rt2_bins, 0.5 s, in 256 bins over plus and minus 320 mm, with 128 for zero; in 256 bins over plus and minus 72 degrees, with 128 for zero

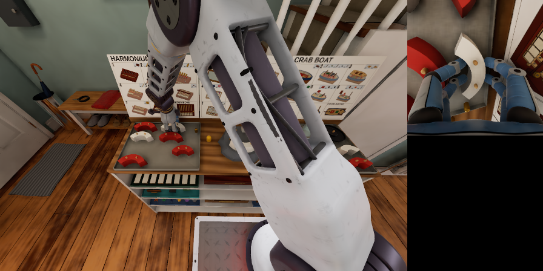R 814 362 30, 27 0 -96, 96 2 27, 31, tips 18 -23 147, 18 24 147, -18 24 147, -18 -24 146. Base. Camera 292 191 552, 66 1 -76, 2 -100 0

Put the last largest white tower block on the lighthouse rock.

0 128 128 128 128 128 128 234 128 140 122 128 112 119 128 112 119 128 144 119 128 128 128
